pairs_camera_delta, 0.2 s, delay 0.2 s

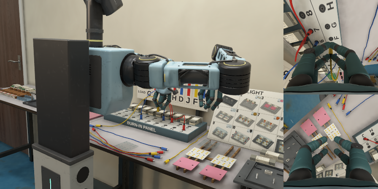R 275 46 1082, -23 96 14, -33 -21 92, 16, tips 19 -16 131, 19 16 131, -19 16 131, -19 -16 131. L 101 62 1387, -17 92 36, -77 11 -63, 0, tips 19 3 131, 19 -7 132, -19 -8 131, -19 8 131. Base. Camera 504, 3 -98 -22

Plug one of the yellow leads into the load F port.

R: position x=+0 y=+0 z=+0 grip=-1 thumb thumb_x=+0 thumb_y=+0 thumb_z=+0 index index_x=+0 index_y=+0 index_z=+0 middle middle_x=+0 middle_y=+0 middle_z=+0 ring ring_x=+0 ring_y=+0 ring_z=+0 | L: position x=+4 y=+3 z=-5 rotation rx=+0.1 ry=+0.1 rz=+0.0 grip=+1 thumb thumb_x=+0 thumb_y=-24 thumb_z=-16 index index_x=+0 index_y=+36 index_z=-27 middle middle_x=+0 middle_y=+35 middle_z=-26 ring ring_x=+0 ring_y=-35 ring_z=-26 | base forward=+0 left=+0 turn_left=+0.0
